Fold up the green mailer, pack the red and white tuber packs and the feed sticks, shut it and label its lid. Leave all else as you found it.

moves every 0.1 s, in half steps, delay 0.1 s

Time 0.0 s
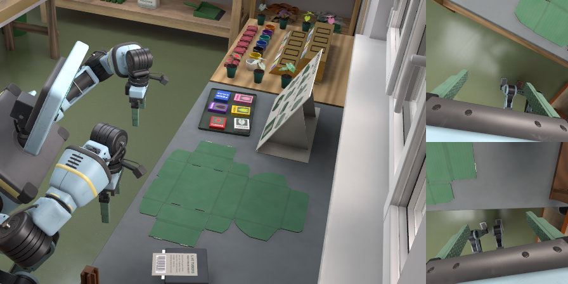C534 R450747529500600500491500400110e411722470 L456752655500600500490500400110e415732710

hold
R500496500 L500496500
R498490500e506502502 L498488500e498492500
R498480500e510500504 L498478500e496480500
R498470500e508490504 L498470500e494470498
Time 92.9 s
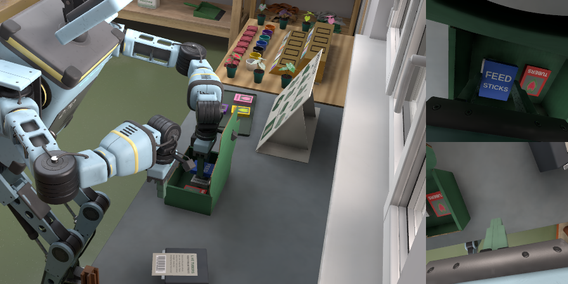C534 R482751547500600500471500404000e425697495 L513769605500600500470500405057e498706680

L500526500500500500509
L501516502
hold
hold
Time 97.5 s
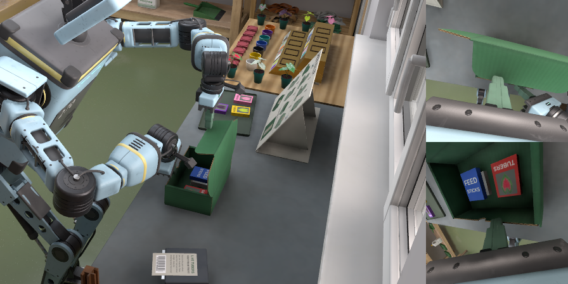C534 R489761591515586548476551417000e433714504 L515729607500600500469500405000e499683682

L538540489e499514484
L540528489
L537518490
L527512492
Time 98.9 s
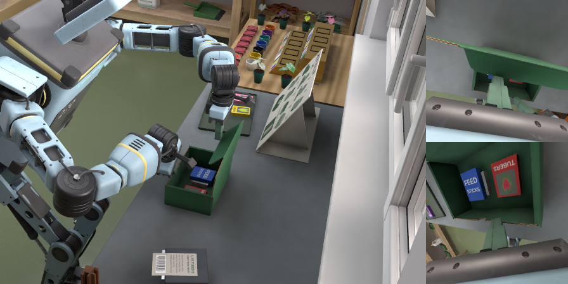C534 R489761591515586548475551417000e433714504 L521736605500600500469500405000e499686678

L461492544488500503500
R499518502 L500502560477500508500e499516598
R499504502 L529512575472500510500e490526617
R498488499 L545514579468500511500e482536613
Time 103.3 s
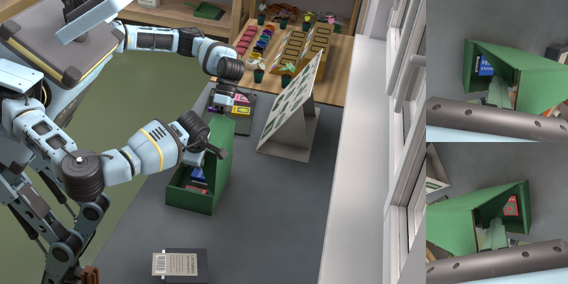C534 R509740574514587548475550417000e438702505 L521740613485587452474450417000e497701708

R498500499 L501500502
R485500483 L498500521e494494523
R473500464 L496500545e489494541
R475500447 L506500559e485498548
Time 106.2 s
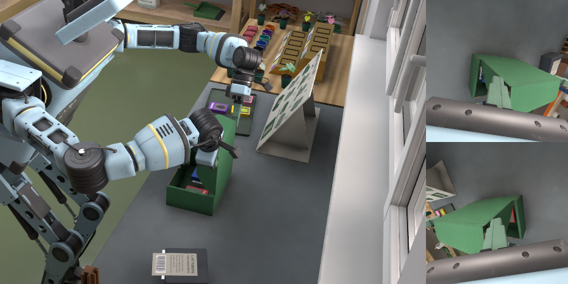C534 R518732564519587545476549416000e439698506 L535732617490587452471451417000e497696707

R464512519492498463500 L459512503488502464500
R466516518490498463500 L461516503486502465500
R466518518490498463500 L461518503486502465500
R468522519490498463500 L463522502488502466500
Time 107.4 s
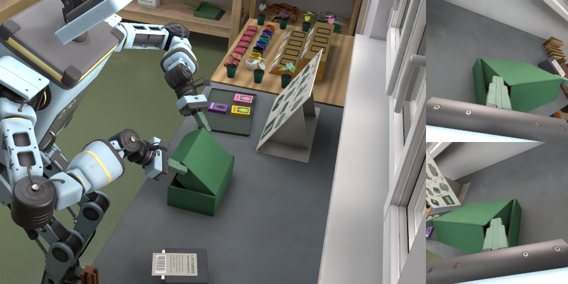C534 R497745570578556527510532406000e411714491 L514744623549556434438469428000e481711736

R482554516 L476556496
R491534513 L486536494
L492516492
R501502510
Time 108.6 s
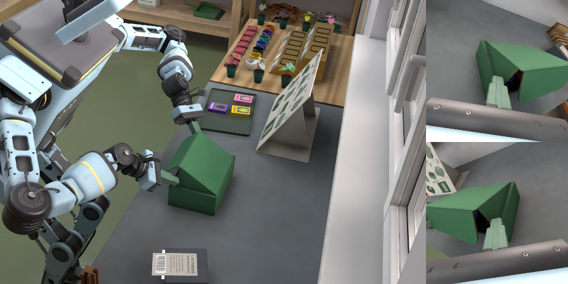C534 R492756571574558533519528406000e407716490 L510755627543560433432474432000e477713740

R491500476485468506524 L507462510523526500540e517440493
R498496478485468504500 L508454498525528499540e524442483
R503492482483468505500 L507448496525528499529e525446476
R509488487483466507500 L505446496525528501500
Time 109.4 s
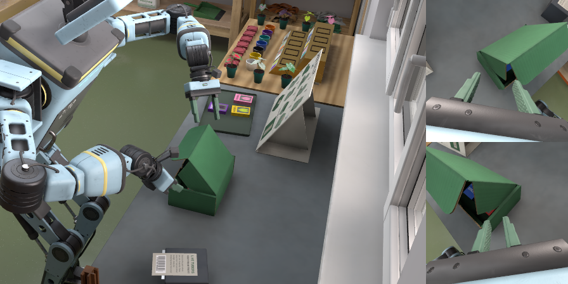C534 R493753563550573547561509421024e409697487 L514735630519582447409495460064e485690735

R514494498483466507500 L501460481523528500500
R515500502483468505500 L499472473525528499500
R514504506485468504500e526498509 L497478466525528499500e528464430
R515508508485468504500e549490526 L494486456525526499500
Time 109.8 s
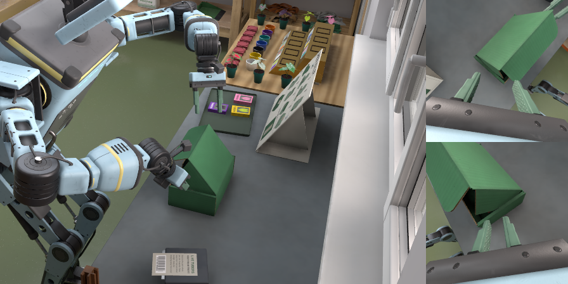C534 R496752563534581548579503438024e417695491 L514727626509591460402501481064e491683723

R515514510483468505500 L492494450525526499500
R514516513483468505500 L489500447525528499500
R514514513485472504500 L489498447525528499500
R511512509488478503500 L489498445523528500500
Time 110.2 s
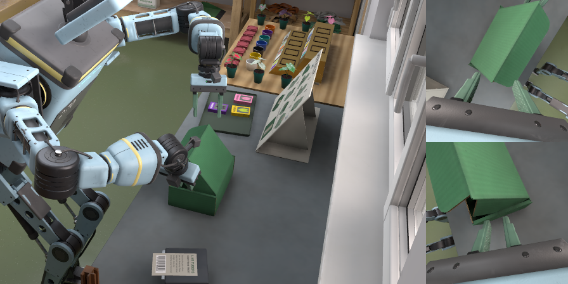C534 R500754565519588544591500459024e427693496 L513725616502597477400503502064e496677704

R506508507492484502500 L489498447522528498500
R503504503 L492500457522526498500e497482416
L495502466520522498500e493482425
R500500500 L495514474512514499500
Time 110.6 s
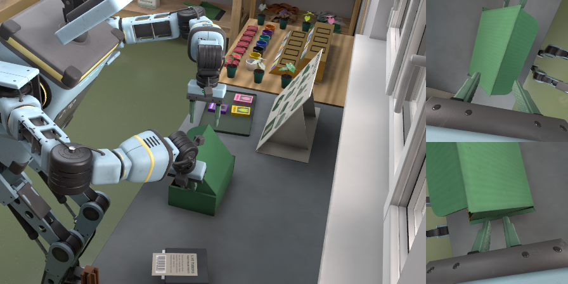C534 R501756567512590541596500471024e432694500 L510725605500600494403501524064e497674684

L496524480504506499500
L499520490
L501506496500500500500
hold
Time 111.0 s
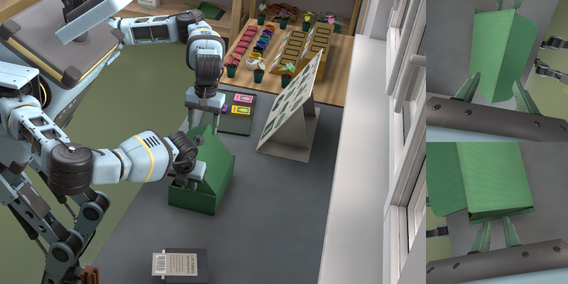C534 R501756567513590541596500471024e432694500 L510728600500600500405500531064e497674677

hold
R510516499 L495528505500498500503
R516532499500498500500 L491554511
R513534501 L494550510
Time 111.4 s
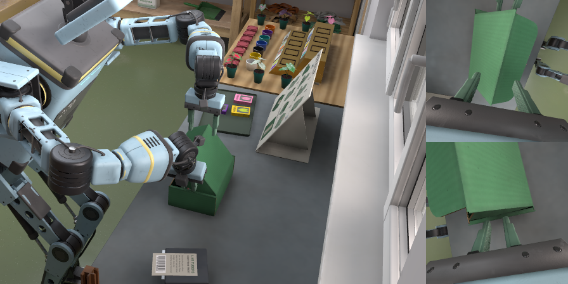C534 R502757566513590541596500471024e433694500 L509730600500600500405500530067e497675677

R504524501 L499530502
R499512498 L492526502
R498506499 L485534504
L485540504498500494500e502508508
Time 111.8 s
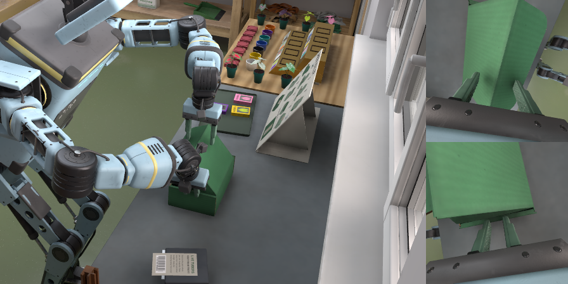C534 R504762567513590541596499472024e434697501 L508739602500600500405500530067e498680679

Re502494501 L488540503496500487497
L496528501494500479500
L504516499493500475494
L508508498492500473500
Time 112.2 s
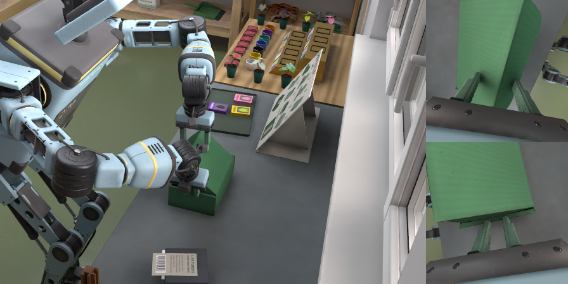C534 R504762567513590541596499472024e434696501 L505747603509600497405510530064e499681681

L510506497492500473492
L510506497492500473500
L508508498492500473490
L506514498492500473493
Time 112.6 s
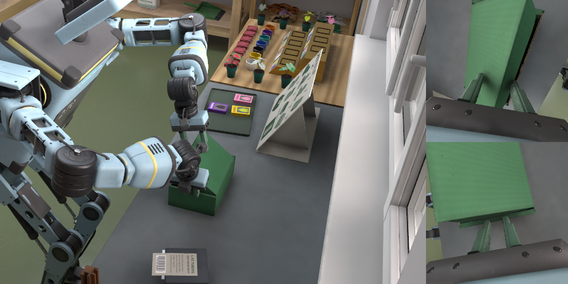C534 R504762567513590541596499472024e434697501 L507748602529595491409530529051e498680682

L500520500492500473497
L494522502493498477497
L490524503495500483503
L490524503497500488500e500506494
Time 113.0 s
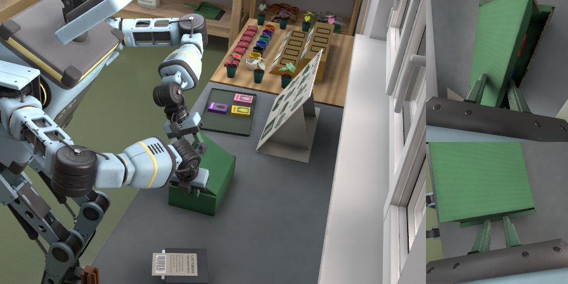C534 R504762567513590541596500472024e434697501 L506752602547587486417549526042e499681682

Re502500501 L490522503498500492505
L494514502
R498506499499500502500 L497510503500500500528
L490506503e499496496
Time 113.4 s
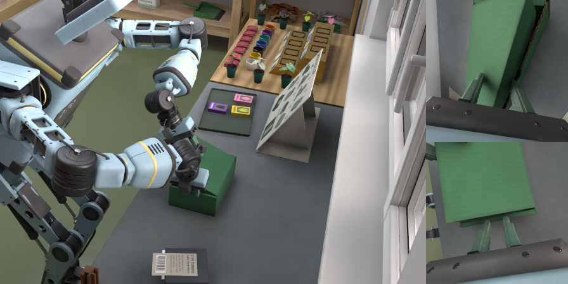C534 R504762566513590541596500472024e434696501 L504756603553583484420555525050e499684680

R500502500 L481516505
R500488500 L487510504
R499468498499500498500 L495506504501500502500
R495444489500496492500 L494506502503500510500
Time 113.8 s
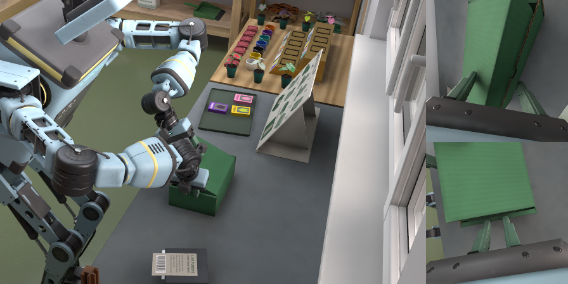C534 R503762566512590541596500472024e434696502 L502758604553583484421556525078e499684680

R485434477503494487500 L492510502507500519500
R478434458504490478500 L492510502506500521500
R473444441506486471500 L492512502507500523500
R474458437506486469500 L492516502510500526500
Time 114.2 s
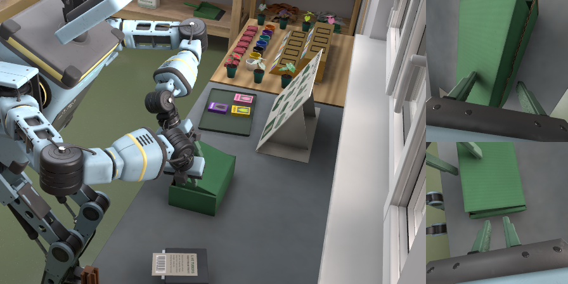C534 R501749561520588543597490476024e426692495 L501759604544589486415546527078e499684681

R474474439506486469500e414506462 L492518502508500529500
R476482436507484467500e414508468 L494516502508500529500
R474484429507484467500 L496514501508500527500
R471484425508486469500 L498510501506500521500
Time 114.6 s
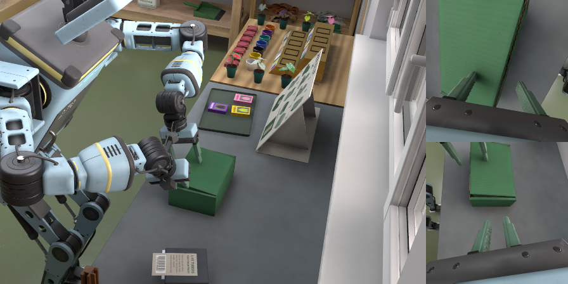C534 R495741547535579550594468486024e406693486 L499762604525596492408526529078e499687681

R471484425506486469500 L500508500504500515500
R472486425505484467500
R474490424505484467500 L500504500501500504500
R476494424507484467500
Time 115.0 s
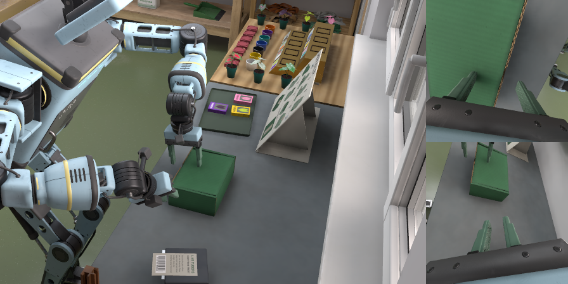C534 R489738531547566558584446493024e388696483 L499763605514599495406515530078e499689681

R477498425507484467500
R477504425505486467500
R477508425505486467500
R479510425505484467500
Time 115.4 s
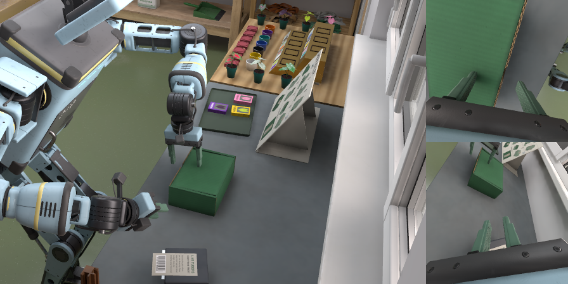C534 R483737514554551567569428499024e377697483 L499763605513599496405514530078e499689681

R481514426505484467500
R483514432506486469500
R485514440504488472500
R488510451504488476500e524550506
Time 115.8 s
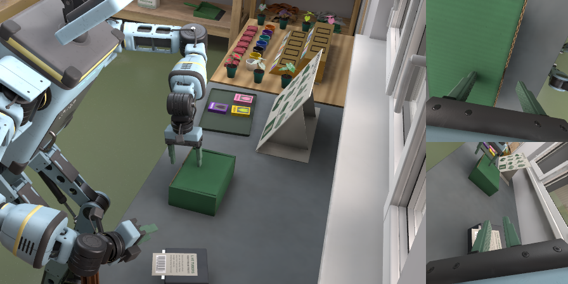C534 R479740498557534575550413501024e378701483 L499763605513599496405514530078e499689681

R492510463503492482500e516564512
R491510469503494487500e515564515
R492508471501496489500e516556514
R492506473501496489500e521550515
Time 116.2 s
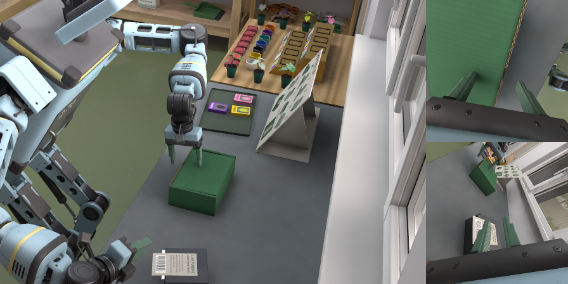C534 R476742488556524580536407502024e382713485 L499763605513599496405514530078e499689681

R492506473503496489500e530548517
R494508471503494489500e542550523
R493508475503494489500e546546522
R497504488e527526515
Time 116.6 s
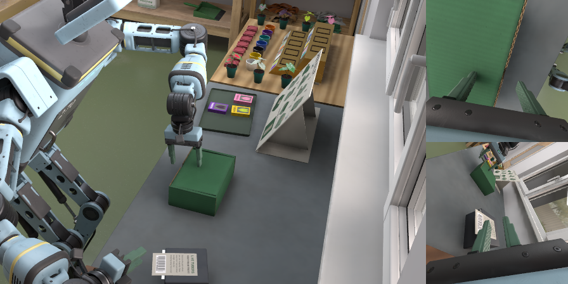C534 R474744482555518582528404502024e389724489 L499763605513599496406514530078e499689681

hold
hold
hold
R504510501500500506503 L500484500502500501500
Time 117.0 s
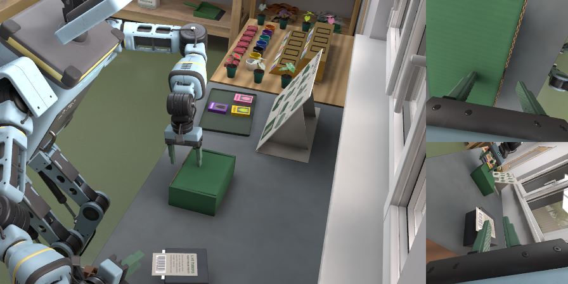C534 R474744480554515583526403501024e392727491 L499763605513599496405514530078e499689681

R504522501499500513500 L502464501503500503460e499472502
R505534505500498521500 L517438501502500506460
R508546506499498525500 L534426503502500508460
R510550507498500523500 L563436503503500510460
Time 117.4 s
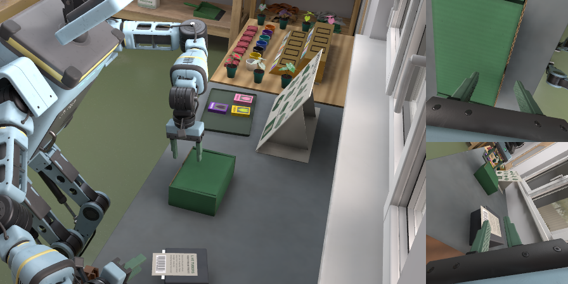C534 R475749481552520583535406502027e395727491 L500756605511599497405511530062e499684682

R509548510499500519500 L586454503503502512460
R510542512 L594462502503502510467
R509534510 L588466504502500508500e496492480
R504522505 L568474504502500506500
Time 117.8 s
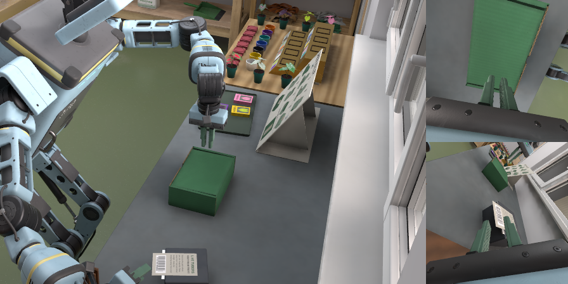C534 R477759483548527583546411502027e399729493 L517744605503600499405503531005e499682681

R501508502500500500500 L546482501
L521492502
L506496500500500500500
hold
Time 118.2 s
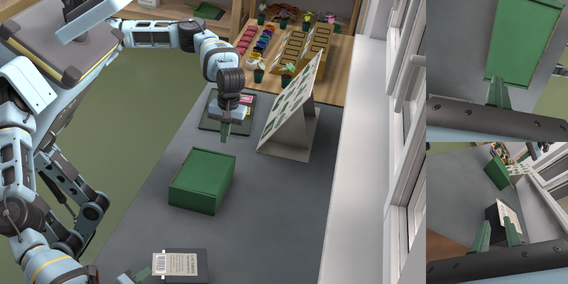C534 R477762484548527583547412502027e401730494 L528740606500600500405500531000e498681677

hold
R507500510
R515500523
R521500529
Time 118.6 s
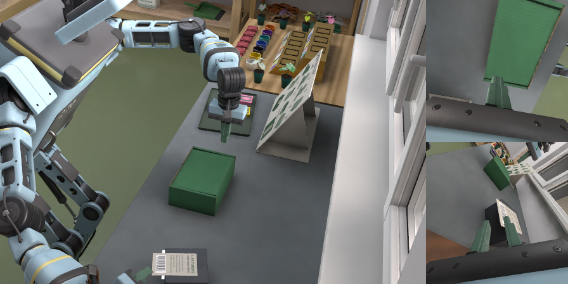C534 R478762485548528583547412502027e400730494 L528740606500600500405500531000e498681677

R521500531
R519502530
R518502526
R511500516
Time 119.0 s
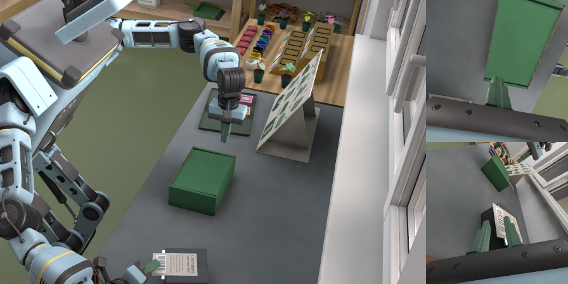C534 R482762491548528583547412502027e399733495 L528740606500600500405500531000e498681677

R504498505500500500473
R499496498
R499496498
R499494498
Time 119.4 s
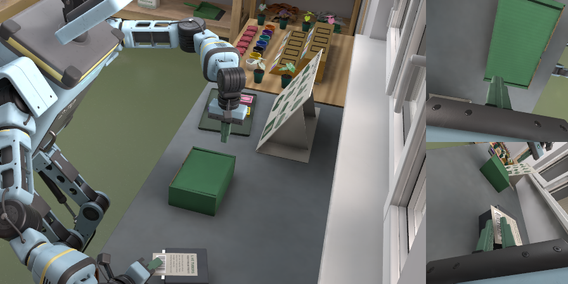C534 R484762493548527583547412502009e398733495 L528740606500600500405500531000e498681677

R496512499
hold
hold
hold
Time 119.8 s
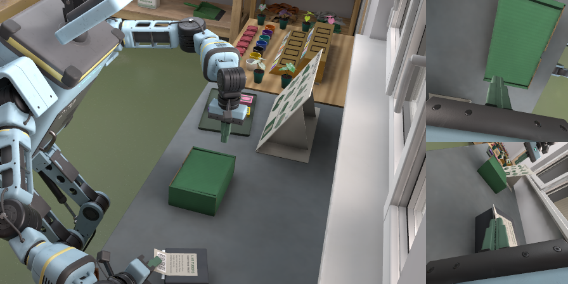C534 R484759494549526583545411502000e398733495 L528740606500600500405500531000e498681677

R495494497e493488491
R495478495e488482487
R492456492
R492446492
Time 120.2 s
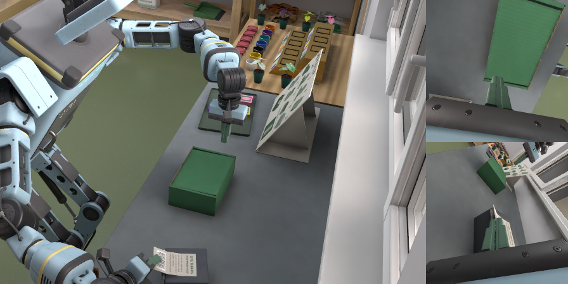C534 R483756493548527583546411502000e397731494 L528740606500600500405500531000e498681677

R495430495
R499420502
R504432530499506496500
R512454563500514492500
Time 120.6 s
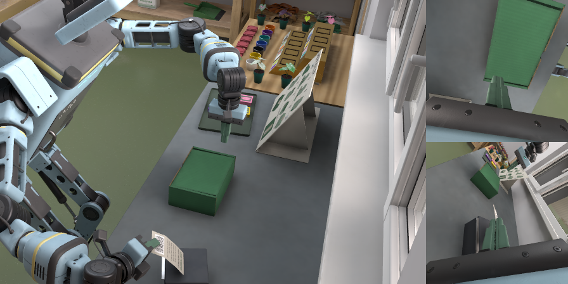C534 R483740493549528583546411502000e393726491 L528740606500600500405500531000e498681677

R518478586499518488500
R521496596498520486500e443528512
R522504600500520485500e453532517
R522506600500520485500e463528517
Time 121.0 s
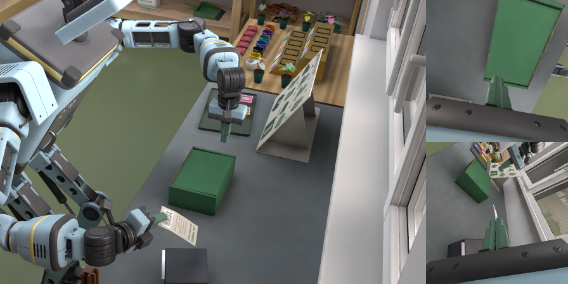C534 R487736512562524575538408498000e380729491 L528740606500600500405500531000e498681677

R522504600499522488500e473522514
R522506600499520488500e482518511
R520504600499516488500e498512507
R520506600499514490500e513504501
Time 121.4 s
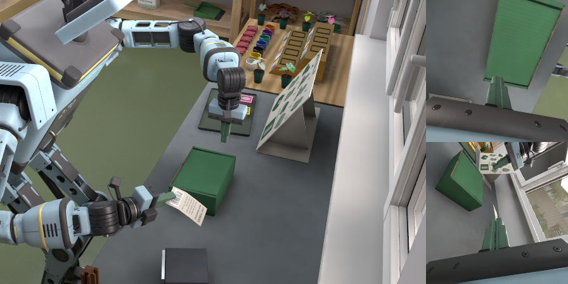C534 R492737535575518564528404494000e374734494 L528740606500600500405500531000e498681677

R521506602
R518506601
R515506589
R512506580e542528517
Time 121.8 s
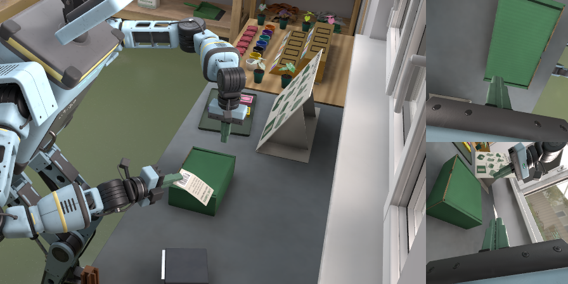C534 R495738557578515561524403492000e380734494 L528740606500600500405500531000e498681677

R514506579e538564545
R517508589e540588570
R517506597
R517506597
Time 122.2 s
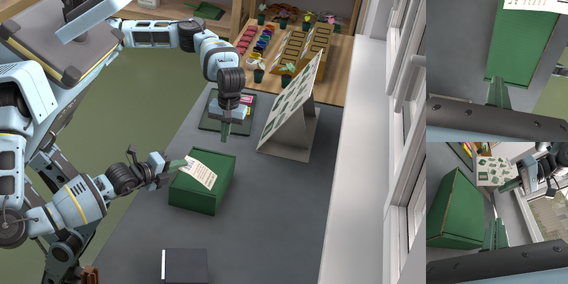C534 R498739576578515561525403492000e389746503 L528740606500600500405500531000e498681677

R515510583
R509522554 L500500500
R503528526
R501518510
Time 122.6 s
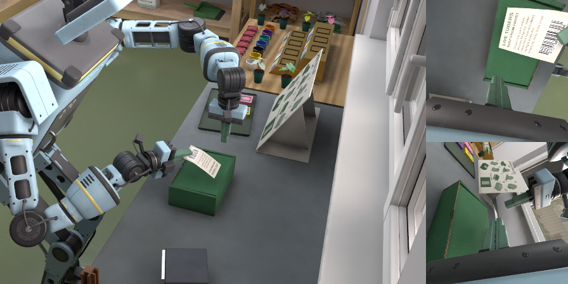C534 R501742591578515561525403492000e397759518 L528740606500600500405500531000e498681677

hold
hold
R503514503 L497508490
R505528509 L492516479
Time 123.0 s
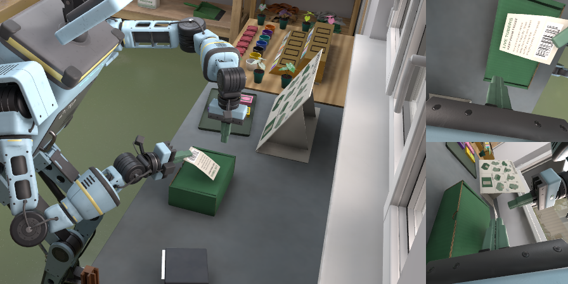C534 R501744592578515561524403492000e397760520 L528740606500600500405500531000e498681677

R501538510 L486526466
R496542507 L481534455
R495542504 L478542446
R494534502 L477544442e488518443
